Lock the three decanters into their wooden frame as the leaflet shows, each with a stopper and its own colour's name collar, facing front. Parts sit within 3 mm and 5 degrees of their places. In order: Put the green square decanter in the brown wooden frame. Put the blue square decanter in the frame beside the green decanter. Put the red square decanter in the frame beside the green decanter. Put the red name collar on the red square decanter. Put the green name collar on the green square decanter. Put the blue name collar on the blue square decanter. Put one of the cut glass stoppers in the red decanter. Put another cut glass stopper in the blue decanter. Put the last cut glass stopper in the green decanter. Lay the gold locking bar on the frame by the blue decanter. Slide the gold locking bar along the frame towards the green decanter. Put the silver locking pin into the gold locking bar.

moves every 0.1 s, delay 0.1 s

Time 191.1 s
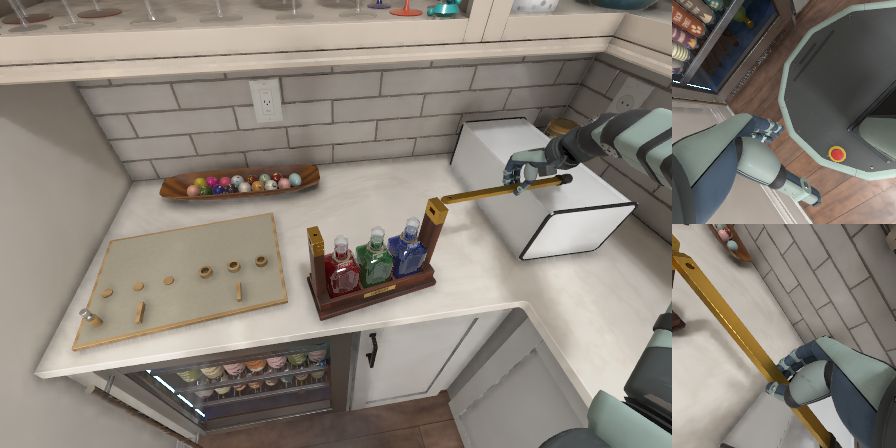C545 R600606386501600500467500594013t512526604i517551606m502551605r489549602e596541294 L455770212516580442522440423080t513510603i518411604m503411605r489410602e445648232 E485545

Rm501497499r501496498
hold
hold
hold
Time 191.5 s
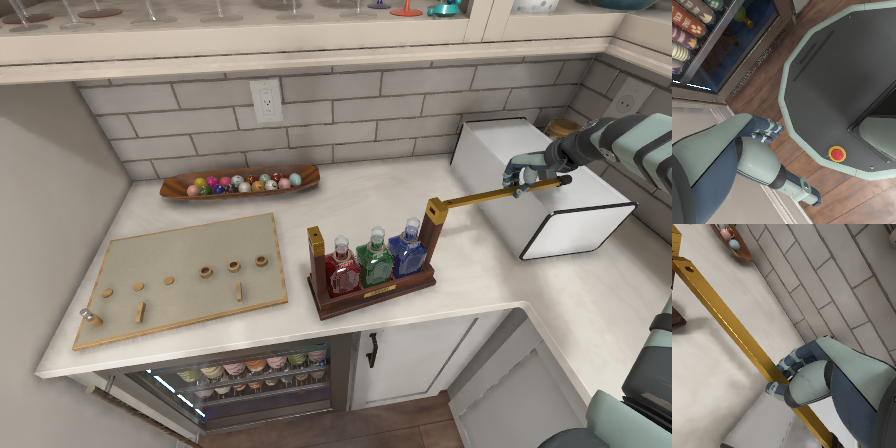C545 R600607386500600500466500594013t512526604i517551606m503551605r490550602e596542295 L455770212516580442521440423080t513510603i518411604m503411605r489410602e445648232 E485545

R499497499500499501500
R498497498500497502500
R498497497500496503500
R498497497500495504500
